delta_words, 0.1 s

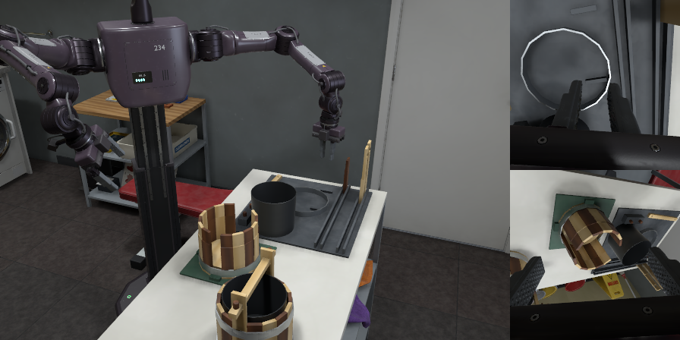R -380 563 1129, 43 82 37, -2 -40 92, 110. L 262 749 1598, -1 100 0, 80 0 -60, 27. Base. Camera 1778, -1 45 89, 100 1 0

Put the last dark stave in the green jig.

R up 1 L right 50 down 3 away 39 ccw 7 B500500500
